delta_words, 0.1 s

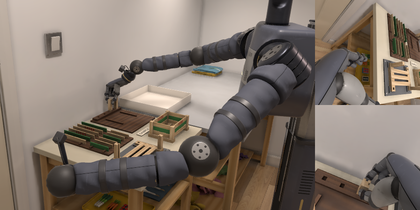R -216 538 1524, -16 94 -30, -87 0 48, 3, tips 15 33 124, 16 59 125, 7 43 70, -10 40 62, -21 40 56. L -163 498 812, 59 26 77, 77 -49 -42, 96, tips 15 12 123, 21 -106 124, 4 -106 125, -13 -107 122, -28 -104 102. Camera 609, 1 34 94, 100 -4 0

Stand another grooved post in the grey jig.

R right 8 up 16 near 23 tipaway 0 close 3t501509497i501490497m500500497r500500497l501501498 L right 0
